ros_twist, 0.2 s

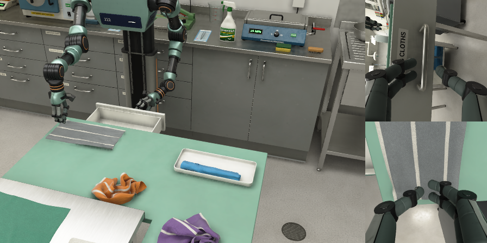R 647 -86 917, 5 4 -100, 100 1 5, 6, tips 0 -12 145, 12 11 147, -12 11 147. L 262 133 764, 85 -42 -31, -35 0 -94, 30, tips 0 24 145, 12 -23 146, -12 -23 146. Base. Camera 1935 838 1884, -81 -22 -55, -27 96 1

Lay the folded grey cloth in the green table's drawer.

right_twist: {linear: {x: 0.000, y: 0.000, z: 0.000}, angular: {x: 0.00, y: 0.00, z: 0.00}}
right_gripper: {position: 0.015}
right_thumb: {thumb_x: 0.000, thumb_y: -0.040, thumb_z: 0.000}
right_index: {index_x: 0.000, index_y: 0.040, index_z: -0.001}
right_middle: {middle_x: 0.000, middle_y: 0.038, middle_z: 0.001}
left_twist: {linear: {x: 0.002, y: 0.002, z: 0.011}, angular: {x: 0.00, y: 0.05, z: 0.00}}
left_gripper: {position: 0.041}
left_thumb: {thumb_x: 0.000, thumb_y: 0.045, thumb_z: 0.000}
left_index: {index_x: 0.000, index_y: -0.046, index_z: 0.000}
left_middle: {middle_x: 0.000, middle_y: -0.047, middle_z: 0.000}
cmd_vel: {linear: {x: 0.000, y: 0.000}, angular: {z: 0.00}}
